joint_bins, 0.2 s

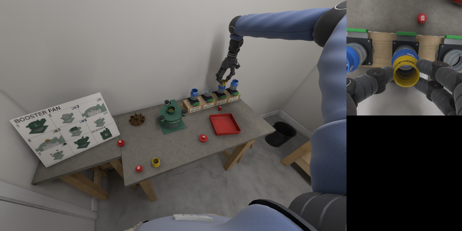R joints 108 41 -124 64 -76 22 10, 931 -533 1004, 0 0 -100, -20 98 0, 28, tips 0 -25 175, 15 26 177, -15 25 178. Torso joints 720. Base. Camera 137 -20 1536, 68 -11 -73, -16 -99 0

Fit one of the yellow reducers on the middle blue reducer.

127 128 128 128 128 128 128 21 128 128 128 128 128 128 128 128 128 128 128 128 128
